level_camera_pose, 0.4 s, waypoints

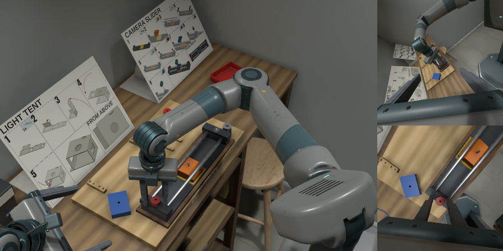R -91 1093 808, 0 100 0, 100 0 -6, 44. L -211 830 568, 41 62 67, 55 41 -72, 128. Base. Camera 1983, 0 70 72, 100 0 0
R477773452500600500600500494044 L447707392541562567555541428128 B500500500

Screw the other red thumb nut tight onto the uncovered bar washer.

R477769455
